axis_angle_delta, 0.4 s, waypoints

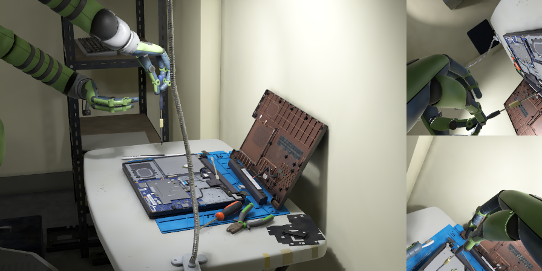R 623 -220 244, 28 6 -96, 88 39 28, 0, tips 17 34 147, 24 51 143, 5 46 140. L 550 -178 200, 90 -43 0, 43 90 1, 27, tips 15 -20 147, 23 -62 144, 6 -62 143. Camera 354 -1687 597, 25 92 -31, 97 -26 0

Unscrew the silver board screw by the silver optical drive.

right position: -0.1 0.1 0.0; rotation: 0.06 0.03 1.00 1.9; thumb: 0.0 1.4 -0.1; index: -0.3 -1.2 -0.6; middle: 0.0 -0.5 -0.3
left position: 7.2 -3.3 0.0; rotation: 0.42 0.16 0.89 0.1; gripper: 2.7; thumb: 0.0 0.0 0.0; index: 0.0 0.0 0.0
